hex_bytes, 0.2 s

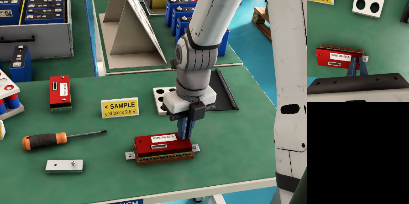R 103 579 614, 0 100 1, 91 -1 42, 8. Camera 630, 3 62 78, 100 -5 0

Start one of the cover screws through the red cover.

8008008008007FC7EBCD3
